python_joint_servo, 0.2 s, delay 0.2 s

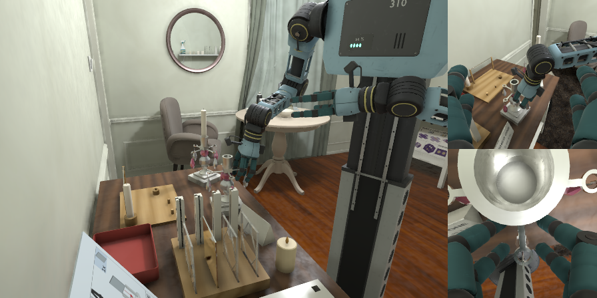R joints -38 23 -1 122 6 -74 140, 272 -323 907, 19 -16 -97, -57 -82 3, 30, tips 19 -23 131, 19 23 131, -19 23 131, -19 -23 131. L joints 2 36 -50 134 -110 34 -134, 266 -97 1185, 7 -98 -17, -100 -8 0, 112, tips 19 66 131, 19 -66 131, -19 -66 131, -19 66 131. Torso joints 919. Base. Camera 931 264 1306, -66 -68 -32, -72 70 0
right.servo_j([-0.656, 0.400, -0.012, 2.124, 0.101, -1.287, 2.439])
right.gripper.move(0.030)
right.move_thumb(0.019, -0.023, 0.131)
right.move_index(0.019, 0.023, 0.131)
right.move_middle(-0.019, 0.023, 0.131)
right.move_ring(-0.019, -0.023, 0.131)
left.servo_j([0.042, 0.632, -0.879, 2.330, -1.917, 0.586, -2.346])
left.gripper.move(0.112)
left.move_thumb(0.019, 0.066, 0.131)
left.move_index(0.019, -0.066, 0.131)
left.move_middle(-0.019, -0.066, 0.131)
left.move_ring(-0.019, 0.066, 0.131)
torso.move(0.919)
base.move(0.000, 0.000, 0.000)

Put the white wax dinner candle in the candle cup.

right.servo_j([-0.715, 0.426, 0.013, 2.406, 0.098, -1.487, 2.475])
right.gripper.move(0.034)
right.move_thumb(0.019, -0.025, 0.131)
right.move_index(0.019, 0.025, 0.131)
right.move_middle(-0.019, 0.025, 0.131)
right.move_ring(-0.019, -0.025, 0.131)
left.servo_j([0.043, 0.632, -0.879, 2.330, -1.915, 0.586, -2.346])
base.move(0.000, 0.000, -0.001)
